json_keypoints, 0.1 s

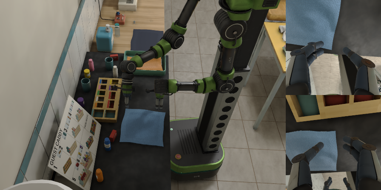R 541 118 83, 0 0 -100, -19 -98 0, 49, tips 0 -34 146, 12 32 147, -12 32 147. L 355 154 83, 0 0 -100, -19 -98 0, 49, tips 0 34 146, 12 -33 147, -12 -33 146. Base. Camera 629 1264 1416, -10 -66 -74, -99 13 2
{"right": {"points": [541.4, 117.6, 202.8, 548.1, 152.0, 82.8, 534.8, 83.9, 82.7], "thumb": [0.0, -34.2, 145.7], "index": [11.5, 32.5, 146.8], "middle": [-11.5, 32.2, 147.0]}, "left": {"points": [355.0, 152.9, 202.7, 348.1, 119.6, 82.6, 361.6, 187.5, 82.9], "thumb": [0.0, 33.7, 145.5], "index": [11.5, -32.5, 146.7], "middle": [-11.5, -32.7, 146.4]}, "base": [0.0, 0.0, 0.000]}

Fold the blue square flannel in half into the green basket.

{"right": {"points": [541.3, 117.2, 202.7, 548.0, 151.9, 82.8, 534.6, 83.3, 82.6], "thumb": [0.0, -34.0, 145.7], "index": [11.5, 32.8, 146.9], "middle": [-11.5, 32.5, 147.0]}, "left": {"points": [355.0, 152.6, 202.8, 348.0, 119.2, 82.6, 361.5, 187.3, 82.9], "thumb": [0.0, 33.0, 145.6], "index": [11.5, -32.1, 146.7], "middle": [-11.5, -32.3, 146.5]}, "base": [9.5, 49.5, 0.000]}
